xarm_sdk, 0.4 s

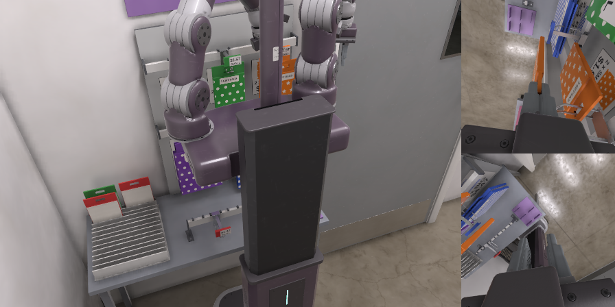R 244 -376 622, 0 -1 -100, -50 -87 0, 26. L 306 -159 624, 1 -24 -97, 100 2 0, 4. Base. Camera -819 320 1184, 76 -21 -61, -31 -95 -6
right.set_servo_cartesian([243.6, -376.4, 621.6, 179.8, -0.3, -29.9])
right.set_gripper_position(231)
left.set_servo_cartesian([306.4, -159.2, 624.3, -180.0, 13.8, 91.4])
left.set_gripper_position(39)
base.move(0.0, 0.0, 0.0)

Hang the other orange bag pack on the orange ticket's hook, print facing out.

right.set_servo_cartesian([244.2, -376.1, 621.6, 179.7, -0.3, -29.9])
left.set_servo_cartesian([351.2, -158.5, 619.4, -181.1, 14.0, 91.0])
left.set_gripper_position(0)
